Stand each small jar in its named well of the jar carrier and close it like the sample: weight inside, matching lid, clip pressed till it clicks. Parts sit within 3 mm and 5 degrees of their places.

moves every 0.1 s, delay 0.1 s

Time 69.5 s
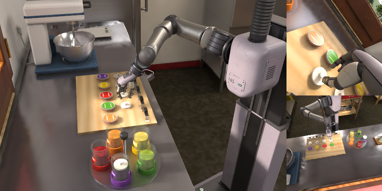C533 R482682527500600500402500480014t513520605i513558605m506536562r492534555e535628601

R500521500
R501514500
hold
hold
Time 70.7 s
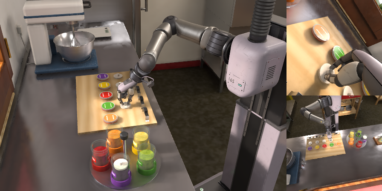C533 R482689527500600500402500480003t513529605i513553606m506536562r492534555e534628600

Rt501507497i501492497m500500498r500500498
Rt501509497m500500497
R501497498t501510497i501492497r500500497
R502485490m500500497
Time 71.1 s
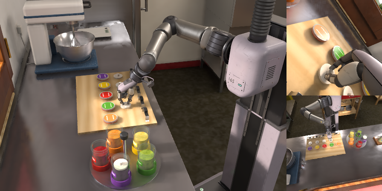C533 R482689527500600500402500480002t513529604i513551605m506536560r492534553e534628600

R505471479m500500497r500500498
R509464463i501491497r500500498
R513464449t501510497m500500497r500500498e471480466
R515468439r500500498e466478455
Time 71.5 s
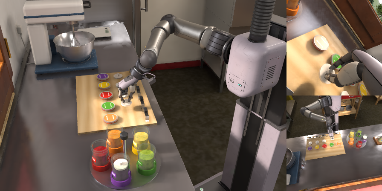C533 R483680519500600500402500480001t513529604i513551605m506537557r492534551e531626597

R516472434t501511497i501490497m500500497r500501498e466477448
R516475432t501512496i502489496e469477442
R517477431m500501498r500501498e474476439
R518478431e479479435
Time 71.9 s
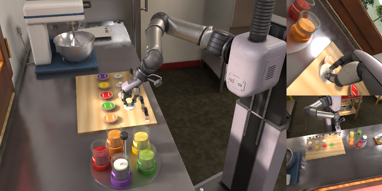C533 R488671498500600500402500480001t513530604i513551605m506537554r492535548e520618581

R518479431e484482434
R518480430r500501499
R518482430499499500500
R518484430
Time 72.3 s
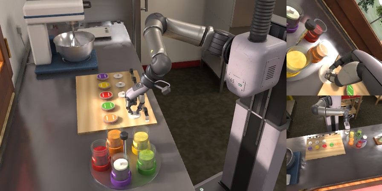C533 R494664475500600501402500480001t513530604i513551605m506538553r492535547e514611558

R518486430e506493431
R519491429e511498429
R519498431e515503431
R516510442e514511443
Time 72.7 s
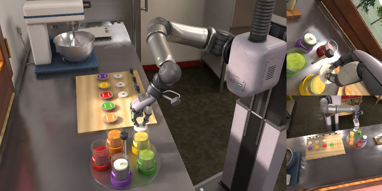C533 R500660451500600500402500479001t513530604i513551605m506538553r492536547e516608535

R512519457
R507517475
R503510489
hold
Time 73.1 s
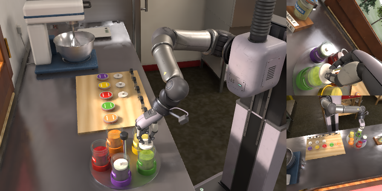C533 R504665437500600500402500479001t513530604i513551605m506538553r492536547e520611519

hold
hold
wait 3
R502499501
hold
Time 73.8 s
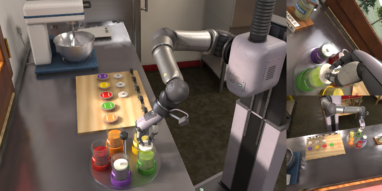C533 R504666437500600500402500479001t513530604i513551605m506538553r492536547e520612518

Rt502512496i501489497
hold
hold
hold
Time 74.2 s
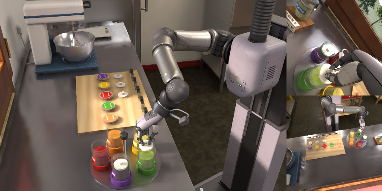C533 R504666437500600500402500479001t513530604i513551605m506538553r492536547e520612518

R502502500
R502506500
R503514500
R502520500
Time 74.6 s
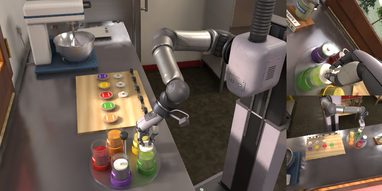C533 R504667437500600500402500479001t513531604i513551605m506538553r492536547e520612518

R502522500
R501519500
R501512500
hold
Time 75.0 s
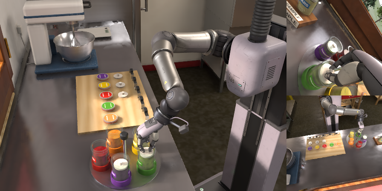C533 R504674437500600500402500479001t513531604i513551605m506538553r492536547e520615517

hold
hold
Rt501508497i501491497
Rt500503499i500497499
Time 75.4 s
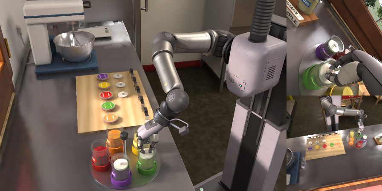C533 R504675437500600500402500479001t513530604i513551605m506538553r492536547e520615517

Rt500499500i500501500
Rt500498500i500502500
Rt500497500i500503500
Rt500497500i500504500
hold
Rt500497500
R501496500
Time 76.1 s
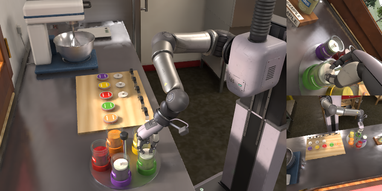C533 R504675437500600500402500479005t513528604i513554605m506538553r492536547e520615517

R500481501t500496500i499504500e500494502
R500464504t500492500i499507500m500500501r500499501e500486507
R497456519t500494500i500504500m500499505r500499504e496479521
R493460537t500497500i500501500m500500505r500500505e491479538
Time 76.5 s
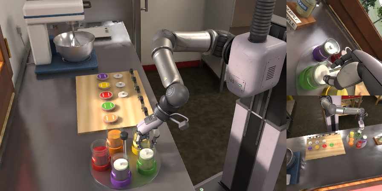C533 R504668438500600500402500479013t513522604i512559605m506537554r492535547e520613518

R489475554i500499500m499500505r500500506e486487554
R486490564t500500501m499500505r500499505
R485503569i500499500m500500502
R485510570m500500502r500499502
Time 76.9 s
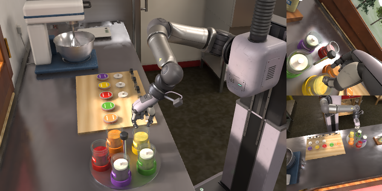C533 R500660456500600499402500479015t513520604i512559605m505537560r492534554e516608534

R486514570m500500502e498510569
R486514569501501500500e503514569
R485515569e508518568
R485515569
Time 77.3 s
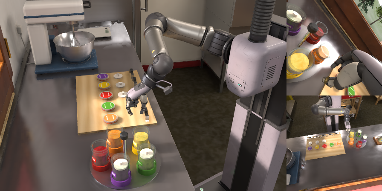C533 R494665479500600499402499479014t513520605i513559605m505537562r492534555e514610557

R485515569
R486514569
R486514569
R486514569
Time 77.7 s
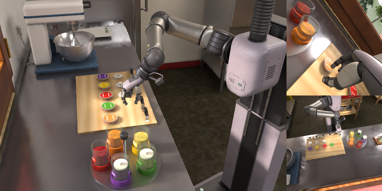C533 R488670503500600500402500480014t513520605i513559605m505537562r492534555e520617580

R485515569
R485515569
R485515569
R485514568
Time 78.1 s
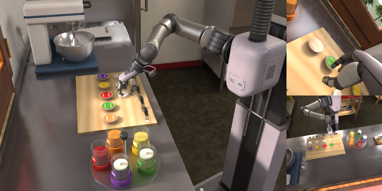C533 R483675526500600500402500480014t513520605i513559605m505537562r492534555e533625599

R487513562
R489511553
R493508535
hold
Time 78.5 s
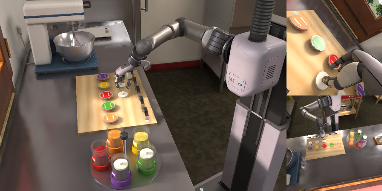C533 R478679546500600499402500480014t513520605i513559605m505537562r492534555e548634609

R499501505
hold
hold
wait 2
R500499498
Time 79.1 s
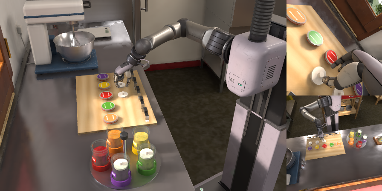C533 R477680549500600500402500480014t513520605i513559605m505537562r492534555e550635611

hold
R500499498
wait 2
R500510498
R500520498
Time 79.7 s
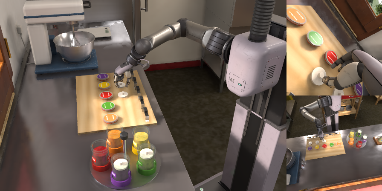C533 R477680549500600500402500480014t513520605i513559605m505537562r492534555e550635611

R500525499
R500522499
R500514499
hold
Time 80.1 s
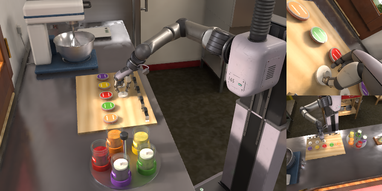C533 R477687548500600500402500480014t513520605i513559605m505537562r492534555e549635610

hold
R501500499t500505500i500496500
Rt500506500i500495500
Ri500495500
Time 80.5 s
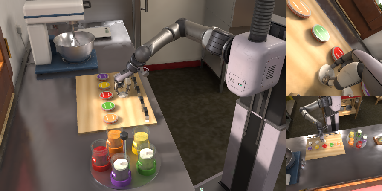C533 R477689548500600500402500480013t513521605i513558605m505537562r492534555e549635610

Rt499505500i500495500
Rt500505500i501495500
Rt500505500i501495500
Rt500501499
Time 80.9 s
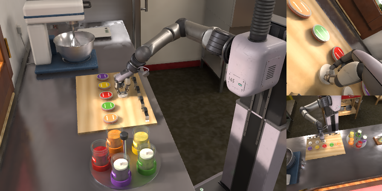C533 R477689548500600500402500480004t513527605i513552605m505537562r492534555e549635610

Rt500506498i500495498m500500499
Rt501511496i501491496m500500497r500500498
Rt502514495i502488495
R500497497t501509497i501493498m500500497r500500497
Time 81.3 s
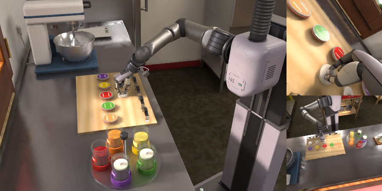C533 R477689548500600500402500480002t513529604i513550605m505537561r492534555e549635610

R499487488t501505499i501496499m500500497
R497476476r500500498
R495470458m500500497r500500498
R494471444
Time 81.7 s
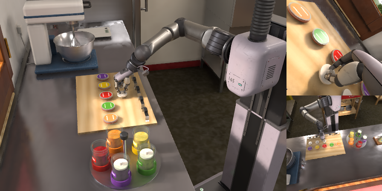C533 R477685545500600500402500480002t513529604i514551605m505537558r492534552e547633609

R492474435
R492477431r500501499e452473456
R492479429t500506498i500494498
R493480428t500505498i500495498r500501499
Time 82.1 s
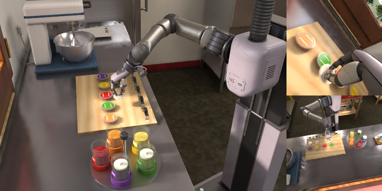C533 R474676526500600500402500480002t513529605i514551605m505537556r492534550e532625598

R493480428t501507498i501494498m500500499r500501499
R493481428t501508498i501493498r500501498
R493482429t501509497i501491497m500501498
R493483429t501508498i501492498e480487435
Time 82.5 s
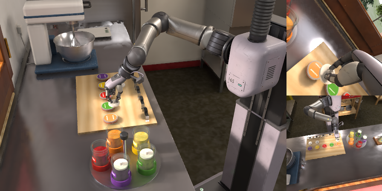C533 R471670502500600500402500480002t513529604i513550605m505537555r492535549e519616578

R493483429t501509497i502491497e485490433
R493484428t501510497i502490497m500500499r500501499e490494431
R493486428t501511496i502489496e495496429
R493488428t501512496i501488496e501499427
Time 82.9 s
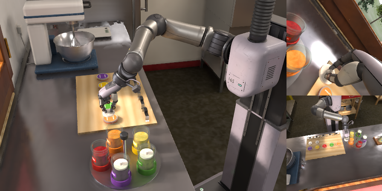C533 R469665478500600500402500480002t513530604i514550605m505538553r492536548e514612556

R493491428e507504425
R493496429e513511423
R495505438
R496513452
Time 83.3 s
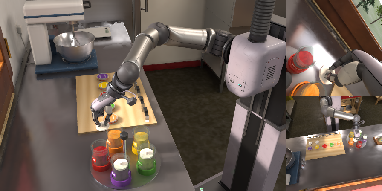C533 R466662454501600500402501480001t513530604i513550605m505538553r492537547e515613530

R498512471
R499507487
Rt502510497i502490497
Rt501506498i501494498
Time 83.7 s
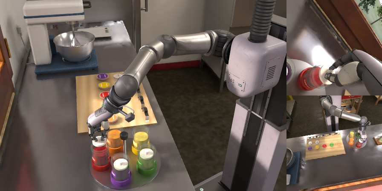C533 R465666441500600500402500480001t513530604i513550605m505538553r492537547e520618515

Rt501505499i501495499m500500501r500499501
hold
Ri501494498m500500502r500499502
hold
hold
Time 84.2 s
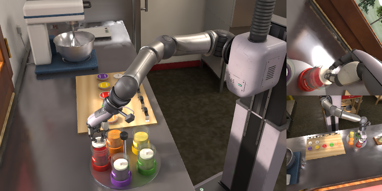C533 R465666441500600500402500480002t513529605i513550606m505538554r492536548e520618515

R501498501
hold
hold
hold
R503500500
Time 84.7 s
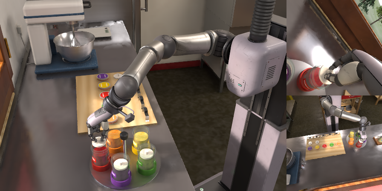C533 R465666441500600500402500480002t513529605i514550605m505538555r492535549e520618516

R504503499
R504512499
R503520500
R502523500
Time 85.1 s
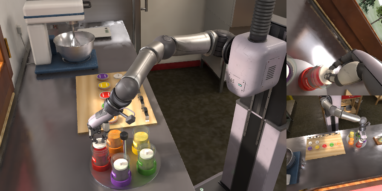C533 R466668441500600500402500480002t513529605i514550605m505538555r492535549e520618516

R501520500
R501513500
hold
hold
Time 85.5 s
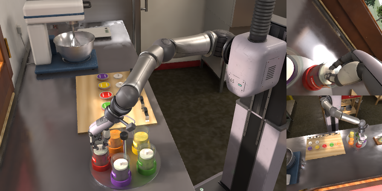C533 R466674441500600500402500480002t513529605i514550605m505538555r492535549e520621515

hold
hold
Rt500503499i500497499
Rt499500500i500499500
Rt500498500i500501500
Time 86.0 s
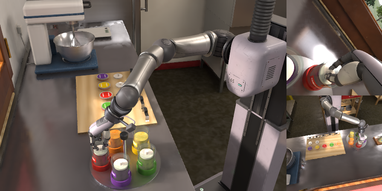C533 R465675441500600500402500480002t513529605i514550605m505538555r492535549e520621515

Rt500497500i500503500
Rt501496500i500504500
Rt500496500i500504500
Rt500495500m500500501r500500501
Rt500494500
Ri499504500
Rt500493501
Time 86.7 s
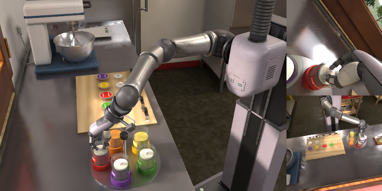C533 R465675441500600500402500480006t513526604i514552605m505538556r492535550e520621515

R502492501t500493501i499505501
R502478503t500492501i499506501
R502470515t500490501i499509501m500500502r500499502e493484520
R503472536t500494500i500503500m500501503r500499504e485482543
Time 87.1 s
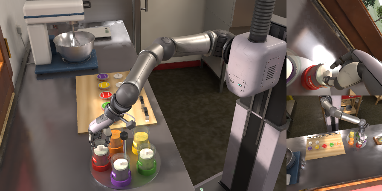C533 R466671442500600500402500480015t513520605i513557605m505538556r492535550e520620516

R504482555t500500499m500498504r500499504
R505492567t500504500i500498500m500499503r500499503
R506499571t500504500m500499503
R507503572r500500501e496495575
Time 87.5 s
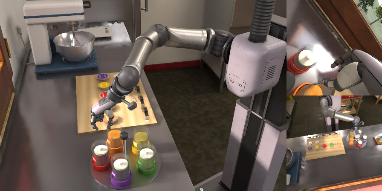C533 R466665459499600500402499480016t513519604i513559605m506537560r492534554e514614533

R507505572m500500502e501501573
R507506573e506505570
R507508573501500499500e512507569
R507509572e517511567
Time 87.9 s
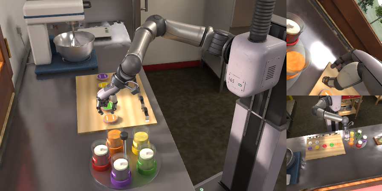C533 R468667484499600500402499480015t513520605i513558606m506536562r492534555e514613558

R507509571e522515565
R507510571
R506510571
R506510571
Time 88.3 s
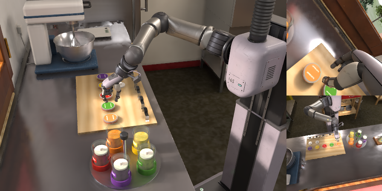C533 R469671508500600500402500480015t513520605i513558605m506537562r492534555e520617580

R506510570
R507510570
R507510570
R506510571
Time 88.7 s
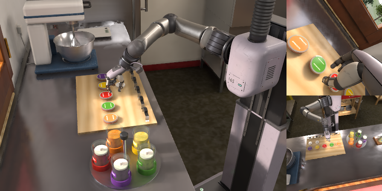C533 R471674532500600500402500480015t513520605i513558605m506537562r492534555e533625599

R506510571
R506511571e549525525
R506510567e545521519
R505509560e538515514
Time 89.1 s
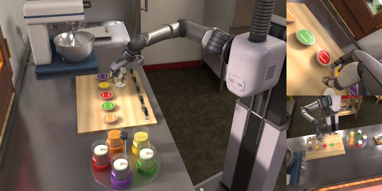C533 R472678556500600500402500480015t513520605i513558605m506537562r492534555e549635610

R504506545
R502503526
hold
hold
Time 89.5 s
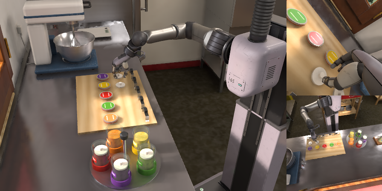C533 R473680570500600500402500480015t513520605i513558605m506537562r492534555e560639614

hold
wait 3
R500500497
hold
hold
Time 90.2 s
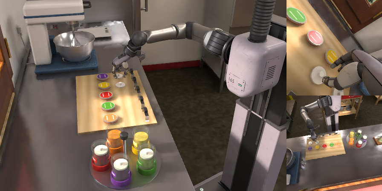C533 R473680570500600500402500480015t513520605i513558605m506537562r492534555e560639614

hold
R500499499
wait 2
R499510499
R499520499
R499525499
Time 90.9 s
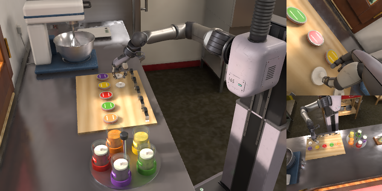C533 R473681570500600500402500480015t513520605i513558605m506537562r492534555e560639614

R500522499
R501514499
hold
hold
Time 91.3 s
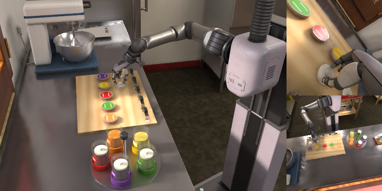C533 R473688570500600500402500480015t513520605i513558605m506537562r492534555e559639614

Rt500504500i500495500
Rt500505500i500494500
Rt500505500i500494500
Rt500505500i501494500
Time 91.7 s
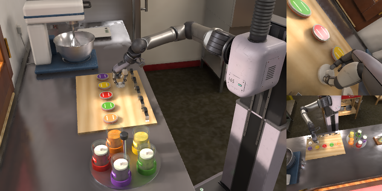C533 R473688570500600500402500480009t513524605i513554606m506537562r492534555e559639614

Rt500505500i501494500
Rt500505500i501495500
Rt500503499i500496499
Rt500507497i501492496m500500498r500500499
Rt501512496i502487495m500500497r500500497
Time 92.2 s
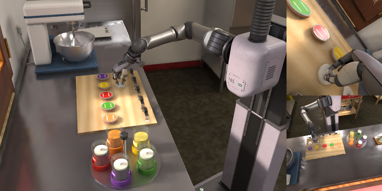C533 R473688570500600500402500480004t513527605i513550606m506537562r492534555e560639614

Rt501513495i502488495
R501498497t501513496m500500497
R503489487r500500498
R506480473i502488496m500500497r500500498
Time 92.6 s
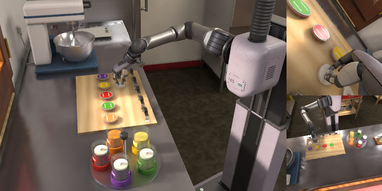C533 R473689570500600500402500480002t513528604i513548605m506537559r492534552e559639614

R509476455r500500498
R513477441
R515480433m500500498r500500498
R516482430
